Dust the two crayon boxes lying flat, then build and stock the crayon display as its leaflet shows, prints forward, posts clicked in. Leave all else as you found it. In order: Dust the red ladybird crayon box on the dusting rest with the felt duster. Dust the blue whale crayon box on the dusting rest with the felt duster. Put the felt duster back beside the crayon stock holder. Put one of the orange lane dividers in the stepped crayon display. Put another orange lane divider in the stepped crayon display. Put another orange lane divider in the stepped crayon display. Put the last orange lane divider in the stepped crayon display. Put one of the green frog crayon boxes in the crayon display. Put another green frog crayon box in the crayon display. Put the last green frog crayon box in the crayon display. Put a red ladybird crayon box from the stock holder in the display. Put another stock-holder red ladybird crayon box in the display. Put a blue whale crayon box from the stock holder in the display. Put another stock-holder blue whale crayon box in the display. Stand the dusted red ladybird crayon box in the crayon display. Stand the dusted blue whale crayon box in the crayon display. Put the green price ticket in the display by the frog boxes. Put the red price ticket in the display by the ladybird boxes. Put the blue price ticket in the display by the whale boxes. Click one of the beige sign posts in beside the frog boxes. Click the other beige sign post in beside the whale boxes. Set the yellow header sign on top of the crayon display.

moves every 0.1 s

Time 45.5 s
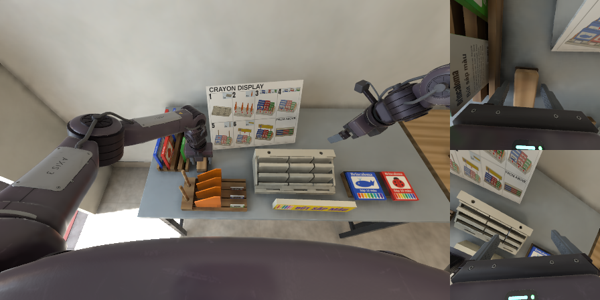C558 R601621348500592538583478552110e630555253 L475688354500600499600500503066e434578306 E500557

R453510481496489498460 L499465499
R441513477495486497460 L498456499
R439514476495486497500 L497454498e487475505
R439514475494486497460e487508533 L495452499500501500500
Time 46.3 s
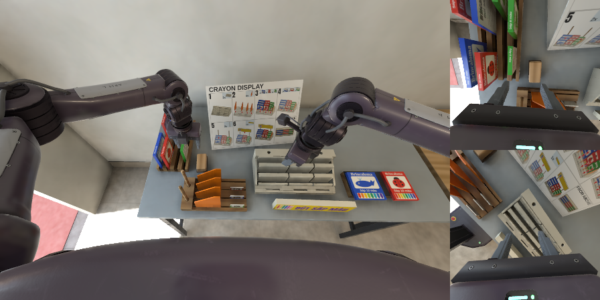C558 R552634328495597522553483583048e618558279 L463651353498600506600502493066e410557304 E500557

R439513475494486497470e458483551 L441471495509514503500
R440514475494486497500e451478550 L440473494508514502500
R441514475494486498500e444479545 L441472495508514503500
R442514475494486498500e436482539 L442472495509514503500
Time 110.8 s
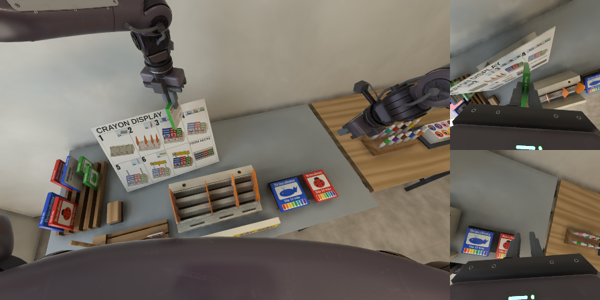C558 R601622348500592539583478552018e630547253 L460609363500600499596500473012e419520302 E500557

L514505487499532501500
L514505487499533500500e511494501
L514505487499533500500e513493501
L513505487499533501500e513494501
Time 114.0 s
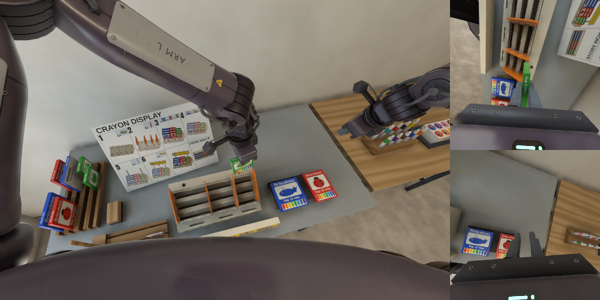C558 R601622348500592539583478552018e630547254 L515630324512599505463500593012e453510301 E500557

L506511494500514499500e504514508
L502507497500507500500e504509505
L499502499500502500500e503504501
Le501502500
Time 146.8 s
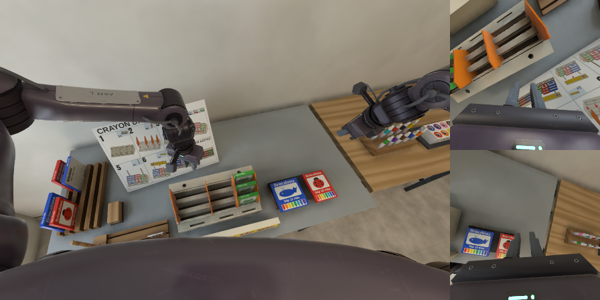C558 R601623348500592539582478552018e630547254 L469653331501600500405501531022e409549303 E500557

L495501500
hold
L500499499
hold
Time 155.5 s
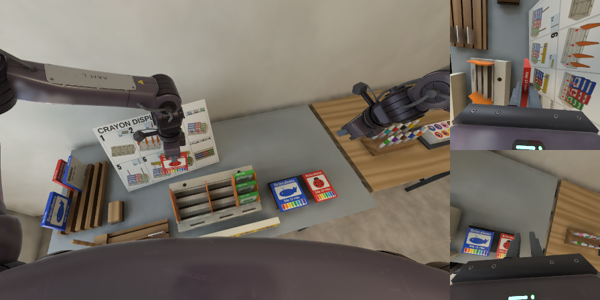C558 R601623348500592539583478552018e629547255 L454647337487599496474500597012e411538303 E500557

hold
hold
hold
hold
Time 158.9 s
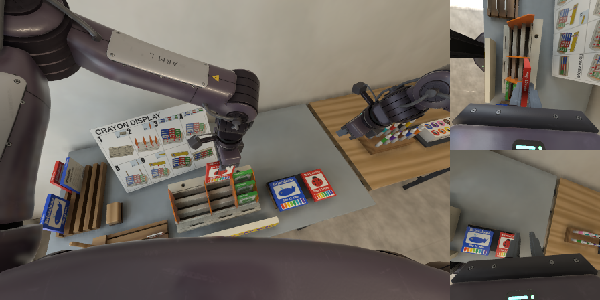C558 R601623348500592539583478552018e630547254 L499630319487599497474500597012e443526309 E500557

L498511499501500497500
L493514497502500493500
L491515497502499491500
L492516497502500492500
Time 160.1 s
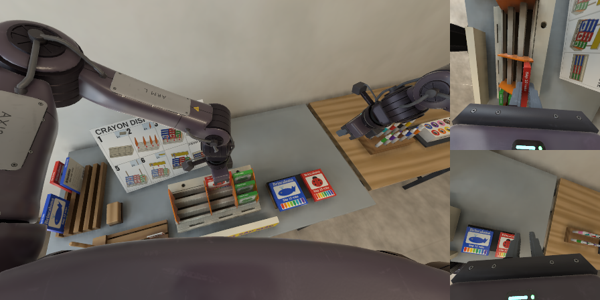C558 R601623348500592539582478552018e630547254 L496652318499600500474500597012e435540311 E500557

hold
hold
L499499499500500500510
hold
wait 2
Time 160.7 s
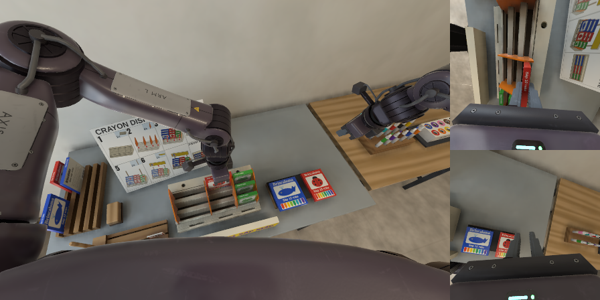C558 R601623348500592539583478552018e630547254 L496652318499600500474500597012e435540311 E500557

hold
hold
L499500499
hold
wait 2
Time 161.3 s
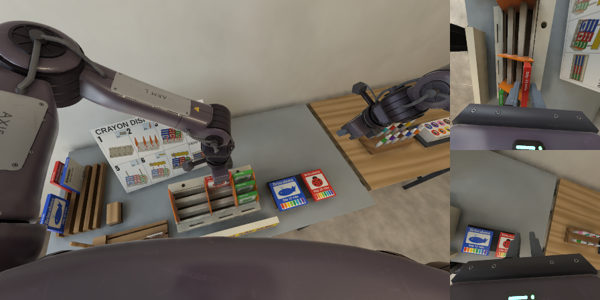C558 R601623348500592539583478552018e630547254 L496652318499600500474500597022e435540311 E500557

L499486499
L497473499
L487473499500497500500e486480494
L474479500500492500500
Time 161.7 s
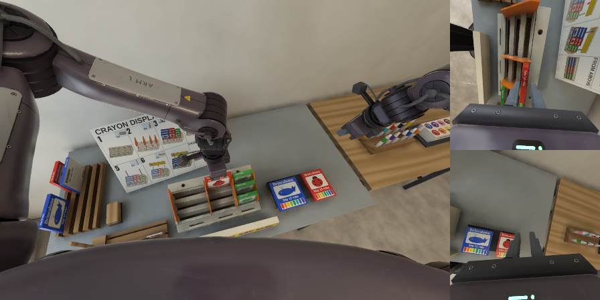C558 R601623348500592539582478552018e630547254 L493643318499600500472499596022e431534310 E500557

L455488502500488500500
L441496504500484500500
L435500504500482499500
L435500503500482499500
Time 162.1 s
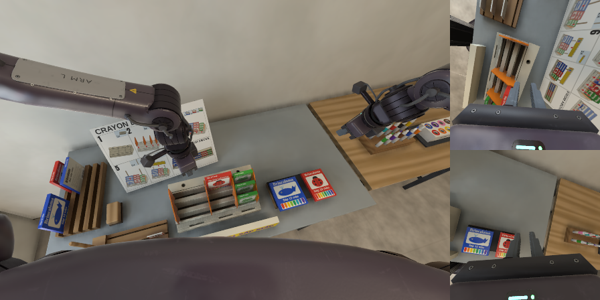C558 R601623348500592539582478552018e630547254 L467640320500600500448500585022e410531301 E500557

L436500502500483500500e450510468
L437500502500483501500e453517465
L436500503500482501500e457518461
L435500503500482500500
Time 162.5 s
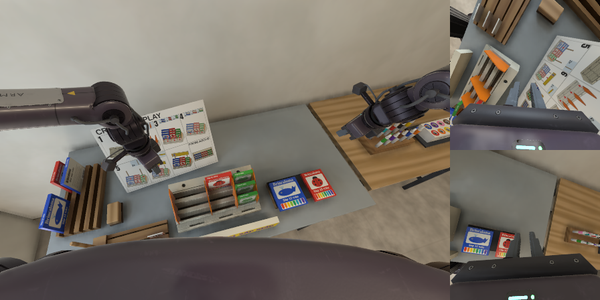C558 R601623348500592539583478552018e630547254 L442641322500600500429500571022e387538285 E500557

L435500503500482500500
L436499504500482500500
L436499504500482501500
L437500503500482501500
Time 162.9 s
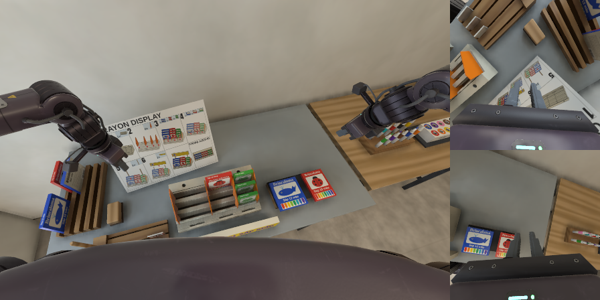C558 R601623349500592539582478552018e631547254 L410641324500600500411500545022e376542267 E500557

L437500503500483500500
L436499504500483500500
L436499504500482501500
L437499504500482501500
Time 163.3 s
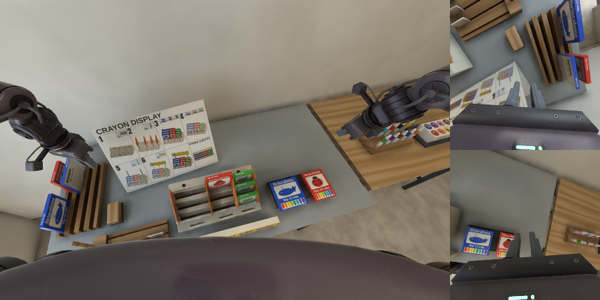C558 R601623349500592539582478552018e631547254 L382641327500600500402500519022e373545258 E500557

L437500504500482501500
L437500503500482500500
L438499504501483500500
L440499504501483501500
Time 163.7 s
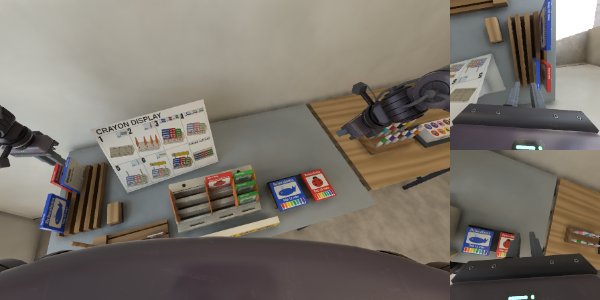C558 R601623349500592539582478552018e631547254 L357641328501600500400501495022e374546261 E500557

L449504503500486501500
L461510502500489501500
L476516502500493501500
L488520500500496501500
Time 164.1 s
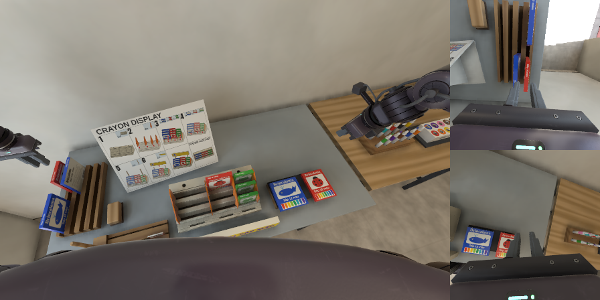C558 R601623348500592539582478552018e631547254 L338647330501600500403501477022e378549271 E500557

L495521499
L499519499
L501511499
L501503499
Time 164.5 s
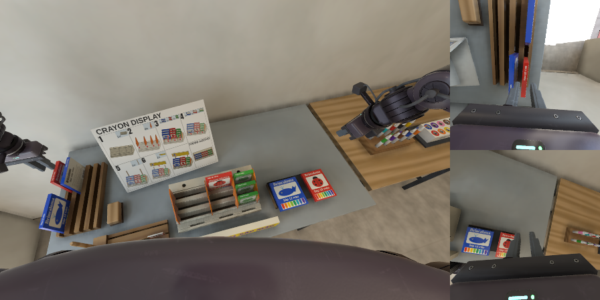C558 R601623348500592539582478552018e631547254 L337654330500600500403500476022e380554275 E500557

hold
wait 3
L502499498
L503499498
hold
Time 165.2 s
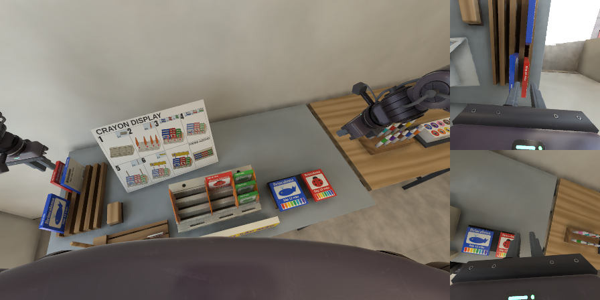C558 R601623348500592539582478552018e631547254 L337654330500600500403500476022e380554274 E500557

hold
hold
L501508498
L502517498
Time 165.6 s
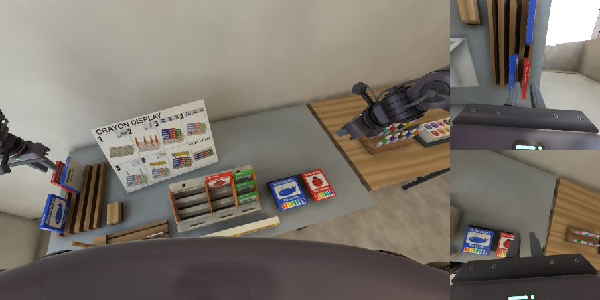C558 R601623348500592539582478552018e631547254 L338657330500600500403500476022e380555275 E500557

L502518499
L501516499
L500515499
L501514499
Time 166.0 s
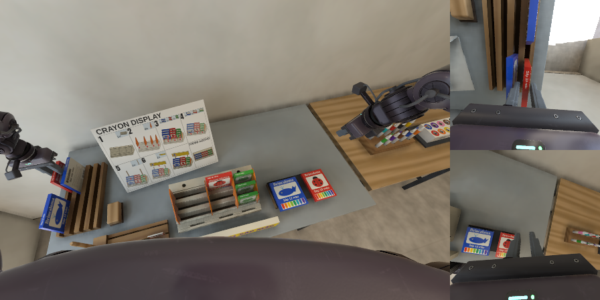C558 R601623348500592539582478552018e631547254 L338665330500600500403500476022e383560278 E500557

L501508498
hold
hold
L501498499500500500478
hold
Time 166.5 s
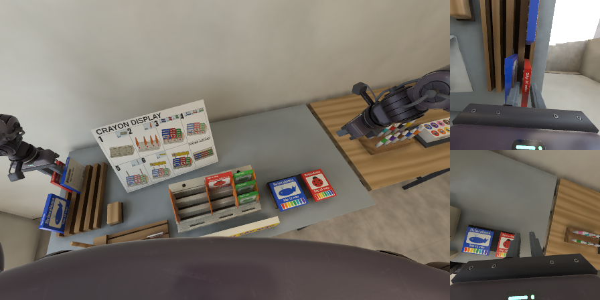C558 R601623348500592539582478552018e631547254 L338666330500600500403500476022e384561279 E500557

hold
hold
hold
hold
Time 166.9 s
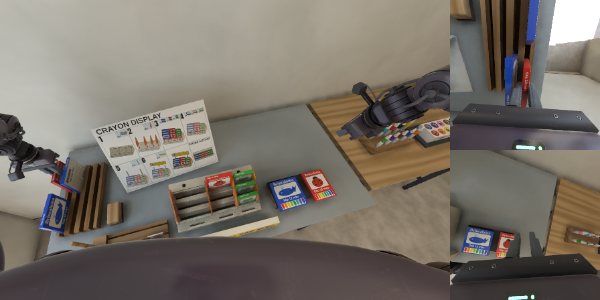C558 R601623348500592539582478552018e631547254 L338666330500600500403500476012e384562279 E500557

hold
hold
L502482498
L502464498
L501453498
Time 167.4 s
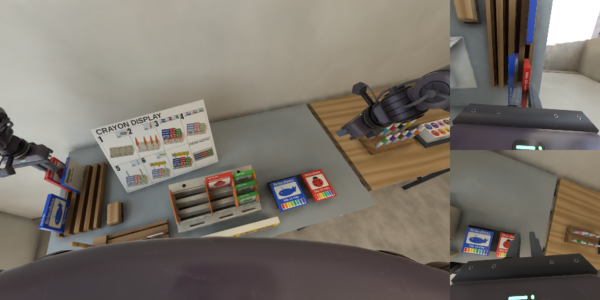C558 R601623348500592539582478552018e631547254 L338656330500600500403500476012e381556275 E500557

L501451498
L503451498
L506452498500501500500
L517456497499504500500
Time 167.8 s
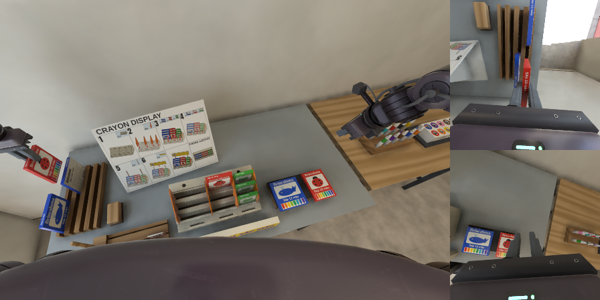C558 R601623348500592539582478552018e631547254 L339635329500600500402500478012e377546269 E500557

L531462495499508500500
L548475493499513500500
L561487491498516500500
L566493491498517500500e497496487
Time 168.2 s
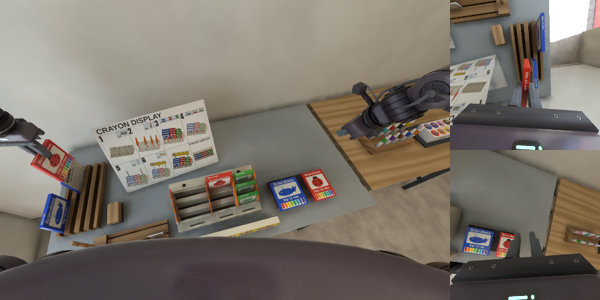C558 R601623349500592539582478552018e631547255 L361626327498600498400498498012e373544257 E500557

L567494492498518499500e500491496
L567495492498518499500e502490503
L566496491498517500500e503489507
L566495490498517499500
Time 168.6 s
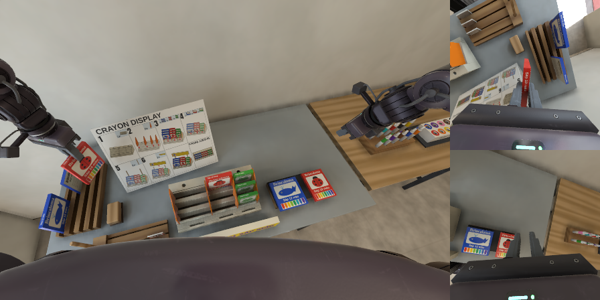C558 R601623349500592539582478552018e631547254 L390623323497600496403498525012e373540256 E500557

L566495490498517499500
L566496491498518499500
L566496492498518499500e515482532
L567496491498517500500e520479537
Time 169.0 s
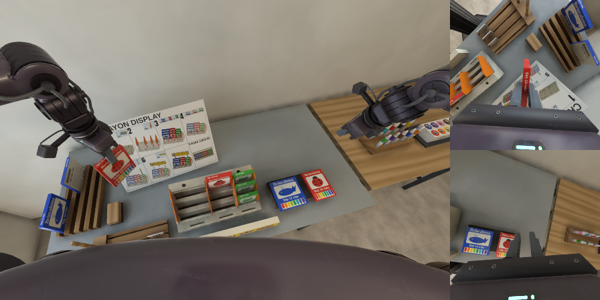C558 R601623349500592539582478552018e631547254 L415622320496600495412499548012e377535266 E500557

L567496491499517500500e526479540
L566496491498518500500
L566495491498518500500e541476544
L566494491499518500500e548475542
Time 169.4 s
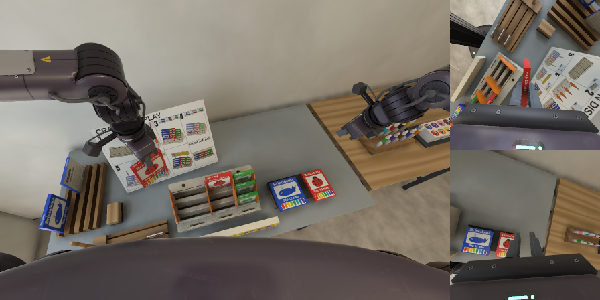C558 R601623348500592539582478552018e630547254 L448619316492600494431499572012e391525283 E500557

L565493491499517500500e551481538
L566491491498517500500e556483534
L565489492499518500500e562478526
L563487492499518501500e563479519
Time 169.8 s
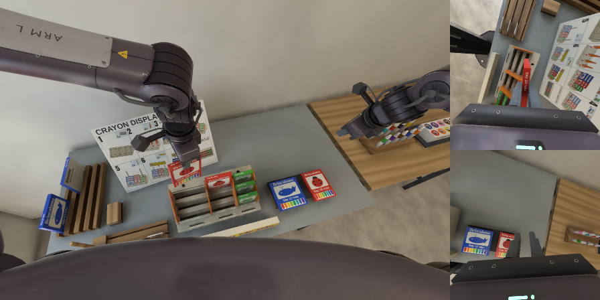C558 R601623348500592539583478552018e630547254 L476615313489599495453499588012e415515297 E500557

L561489491499517501500
L554499492500515500500
L543513494500512500500
L525527497500508500500
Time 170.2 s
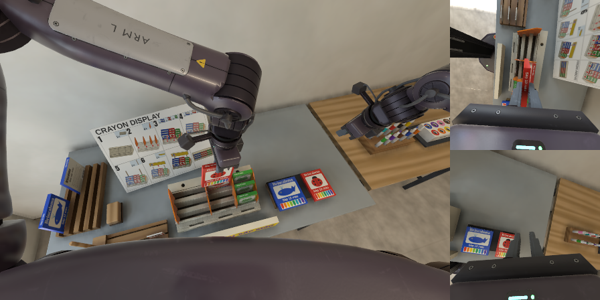C558 R600623348500592539583478552018e629547254 L498618310487599497472500596012e439514304 E500557

L510536498
L501535499500501499500
L498527499
L499514499e504514505
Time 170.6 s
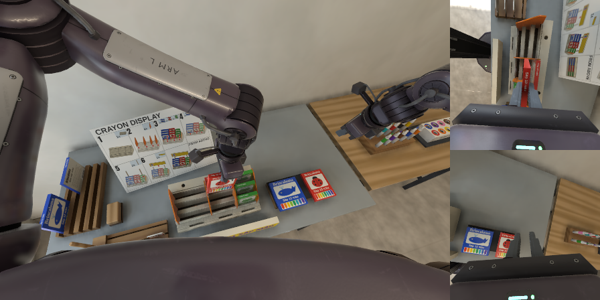C558 R600623348500592539582478552018e630547254 L500631310487599496474500597012e445522307 E500557

L499504498
hold
hold
hold
hold
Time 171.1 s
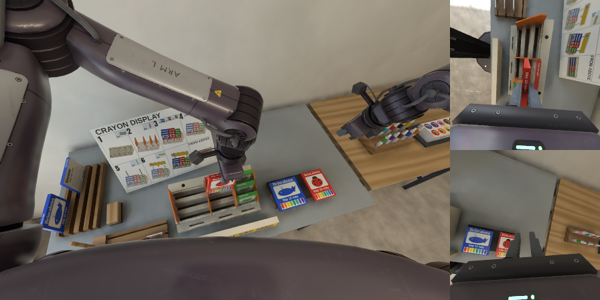C558 R601623348500592539583478552018e630547254 L500632310487599497474500597012e445524308 E500557

L498499500
L497500500
L497500499
hold
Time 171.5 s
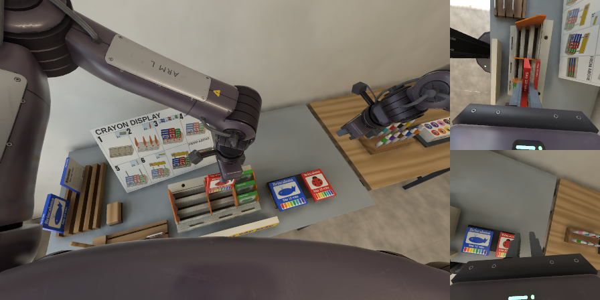C558 R601623348500592539582478552018e630547254 L499632310487599497474500597012e444524308 E500557

hold
hold
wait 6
L501503499
L503507499
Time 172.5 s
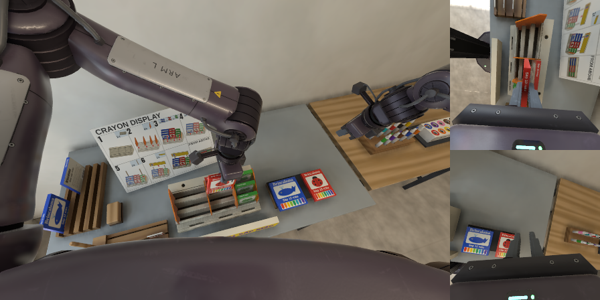C558 R601623348500592539582478552018e630547254 L500633310487599497474500597012e445524308 E500557

L504508500500500501500
L503508500500500500500
L498511498501500496500
L492514497502500493500
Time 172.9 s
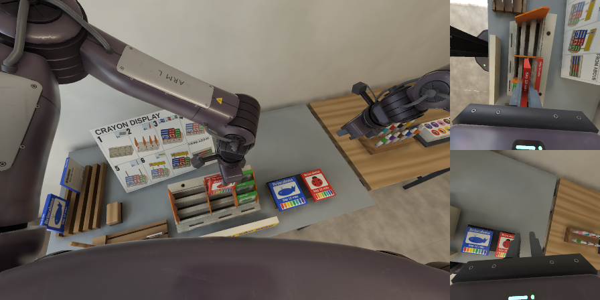C558 R600623348500592539583478552018e629547254 L500638310490599498474500597012e445527309 E500557

L491516496502500491500
L491518496502500492500
L494522498502500495500
L497526498
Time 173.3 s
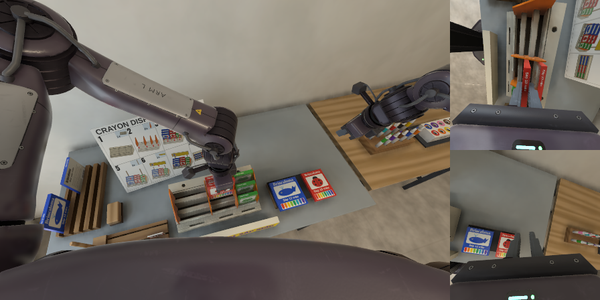C558 R601623348500592539582478552018e630547254 L498647309500600500474500597012e438533311 E500557

L499526499
L499524499
L498518499
L498512498
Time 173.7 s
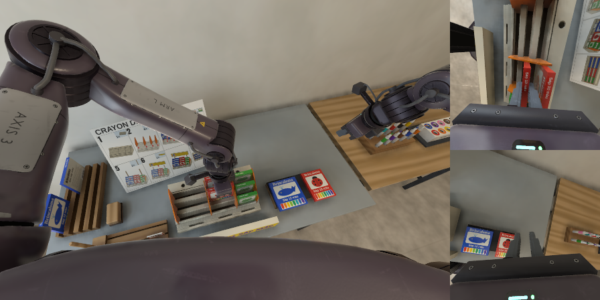C558 R601623348500592539583478552018e630547254 L497657309499600500474500597012e440540312 E500557

L499506499
L499501499
hold
hold
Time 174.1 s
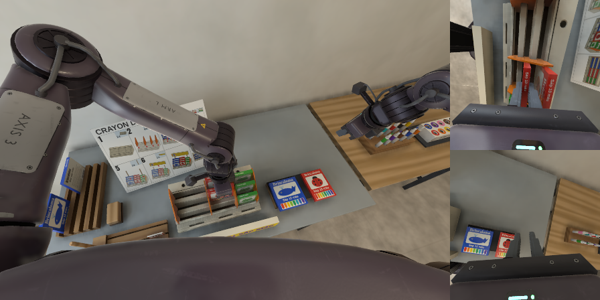C558 R601623348500592539583478552018e630547254 L498658309500600500474500597012e440541312 E500557

L499500499500500500510
hold
hold
hold
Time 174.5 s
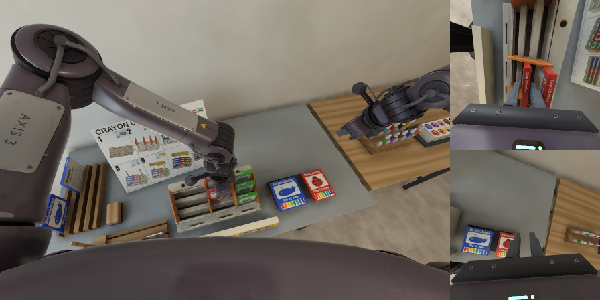C558 R601623348500592539582478552018e630547254 L498658309500600500474500597022e440541312 E500557

hold
hold
L499485499
L499471499
L498466499e494475495
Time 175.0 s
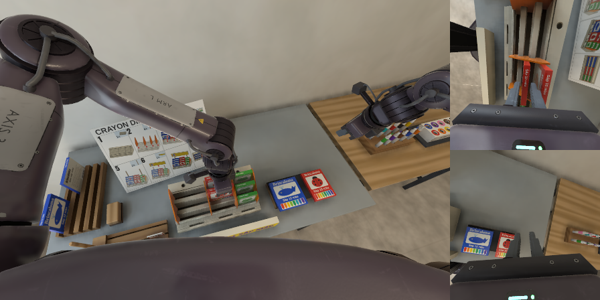C558 R601623348500592539582478552018e630547254 L497652309500600500474500597022e438537311 E500557

L493468499500498500500e490476494
L476476503500492500500e473484493
L457486507500487500500
L443494510500482500500
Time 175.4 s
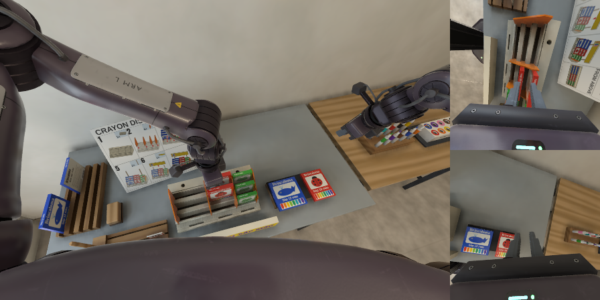C558 R600624348500592539583478552018e629547254 L487642311500600500463499593022e426529308 E500557

L437498511500480500500
L435499510500479500500e443508474
L436499510500479500500e441518468
L436500510500479500500e441527461
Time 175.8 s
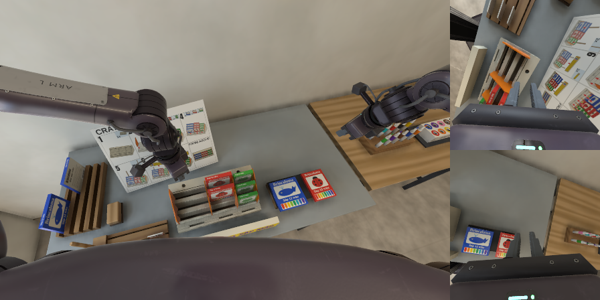C558 R601623348500592539582478552018e630547254 L460641317500600500436500577022e400532295 E500557

L434500511500479500500e452523459
L433500511500479501500
L435499511500479501500
L436499512500479500500
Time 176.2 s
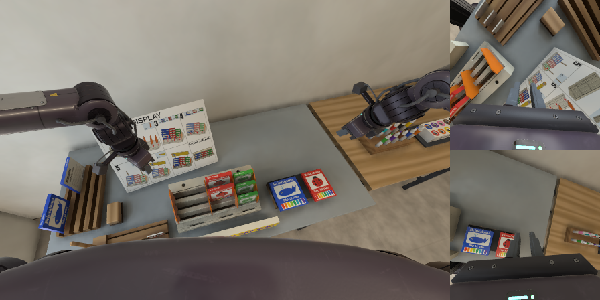C558 R601623348500592539582478552018e631547254 L431641322500600500415500552022e382539277 E500557

L435500511500479500500
L435500511500479501500
L436499511500479501500e493503485
L439499511500480500500e495500489
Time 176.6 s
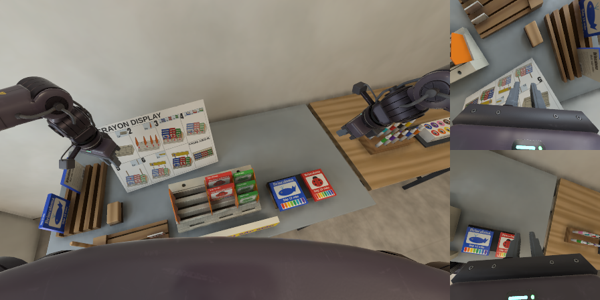C558 R601623349500592539582478552018e631547254 L402641328500600500402500521022e375543265 E500557

L446501510501482500500
L463507506501488501500
L482511503500494501500
L494508500e502504506
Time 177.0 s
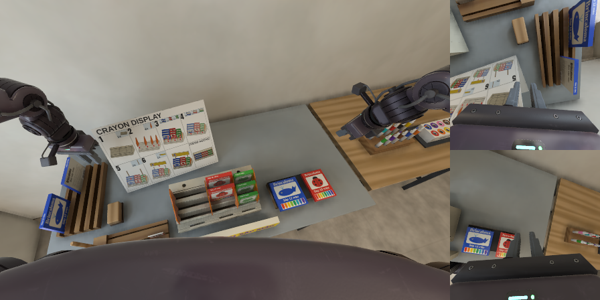C558 R601623349500592539582478552018e631547254 L385644331500600500400500502022e375544264 E500557

Le501504503
hold
hold
hold
